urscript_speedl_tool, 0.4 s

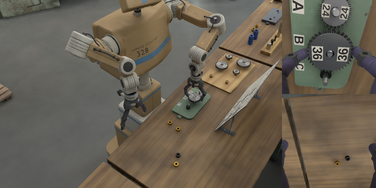R -101 1071 955, 0 100 0, 70 0 72, 126, tips 0 -74 146, 0 74 147. L 233 1249 1261, 0 100 0, 87 0 -48, 68, tips 0 44 146, 0 -40 146. Base. Camera 1308, -4 69 72, 100 6 0

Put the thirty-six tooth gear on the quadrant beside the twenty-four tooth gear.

speedl(in_tool([0.000, 0.000, 0.000, 0.00, 0.00, 0.00]), a=5) # right
rq_move(0) # right
set_thumb([0.000, 0.000, 0.000]) # right
set_index([0.000, 0.000, 0.000]) # right
speedl(in_tool([-0.001, 0.000, 0.024, 0.00, 0.00, 0.00]), a=5) # left
rq_move(147) # left
set_thumb([0.000, 0.000, 0.000]) # left
set_index([0.000, 0.000, 0.000]) # left
set_base([0.000, 0.000, 0.000])
